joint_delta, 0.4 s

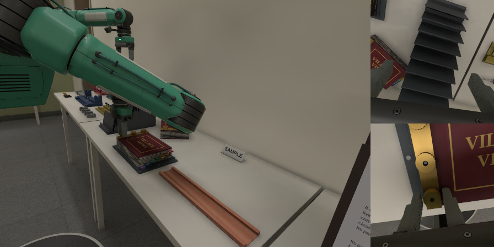R joints 58 25 -85 120 -120 96 98, 394 -30 75, 0 0 -100, -9 -100 0, 29. L joints 112 44 -99 108 107 -92 62, 543 198 363, 0 0 -100, 0 100 0, 110. Torso joints 688. Base. Camera 7 -773 395, 69 66 -31, 70 -71 6

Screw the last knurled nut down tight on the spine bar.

R566501433500534444046500 B500500500
